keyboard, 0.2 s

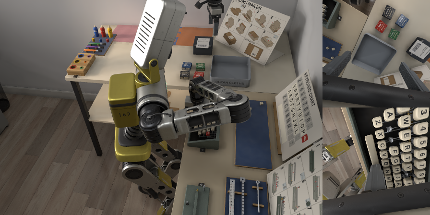R 104 1005 969, 0 100 0, 98 0 -20, 0. L 214 733 1343, 0 100 0, -7 0 100, 110. Base. Camera 1051, -5 69 72, 100 7 0

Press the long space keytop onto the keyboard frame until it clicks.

R> f1
